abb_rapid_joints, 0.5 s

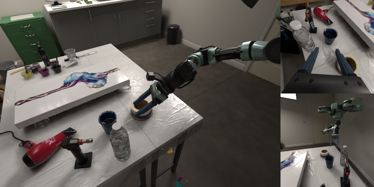R joints 38 63 -84 119 -150 82 56, 554 182 903, 69 21 -69, 29 -96 0, 57. Torso joints 502. Camera 430 580 1349, 19 -73 -66, -97 -22 -4
MoveAbsJ [38.2,63.2,-83.8,119.5,-150.5,82.2,56.1], vmax, fine, tool0;
g_MoveTo 57.4;
Set_torso [501.6];

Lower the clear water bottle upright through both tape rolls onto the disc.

MoveAbsJ [24.1,71.0,-76.0,110.9,-142.1,79.1,51.6], vmax, fine, tool0;
g_MoveTo 64.4;
